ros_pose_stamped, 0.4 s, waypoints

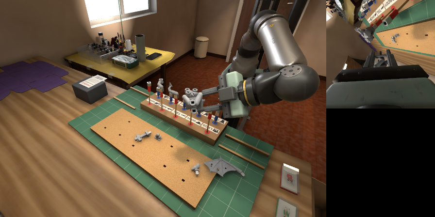R 724 1 200, 6 -85 -52, 54 47 -70, 33. Base. Camera 1122 138 491, -66 -44 -61, -56 83 0
pose: {position: {x: 0.7238, y: 0.0009, z: 0.1997}, orientation: {x: 0.231, y: 0.842, z: -0.461, w: 0.160}}
gripper: {position: 0.0332}
base: {forward: 0.0000, left: 0.0000, turn_left: 0.000}

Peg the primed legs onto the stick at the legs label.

pose: {position: {x: 0.7004, y: 0.0173, z: 0.2015}, orientation: {x: 0.418, y: 0.761, z: -0.434, w: 0.241}}
gripper: {position: 0.0284}
base: {forward: -0.0002, left: 0.0000, turn_left: 0.000}
